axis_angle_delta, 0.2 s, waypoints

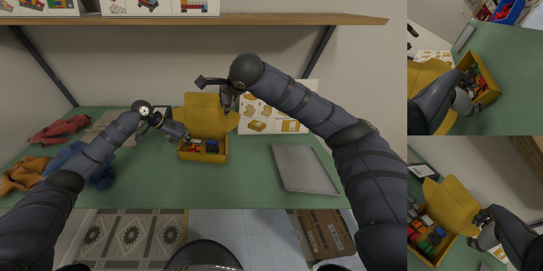R 571 -81 276, 13 -6 -99, 99 9 12, 34, tips 15 22 124, 21 70 125, 4 71 125, -12 72 121, -28 74 109. L 551 117 95, 21 -2 -98, 12 99 0, 36, tips 15 -21 124, 21 -73 126, 4 -72 125, -12 -73 121, -28 -75 110. Base. Head 0 46. Camera 131 0 575, 70 0 -72, 0 -100 0

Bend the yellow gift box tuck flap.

right position: 2.1 1.7 1.4; rotation: -0.11 -0.11 -0.99 4.6; gripper: 3.4; thumb: 0.0 0.0 0.0; index: 0.0 0.1 0.0; middle: 0.0 0.1 0.0; ring: 0.0 0.0 0.0; little: 0.0 0.0 0.0
left position: 0.0 0.0 0.0; gripper: 3.6; thumb: 0.0 0.0 0.0; index: -0.1 0.0 0.0; ring: 0.0 0.0 0.1; little: 0.0 0.0 0.0
base: 0.0 0.0 0.0
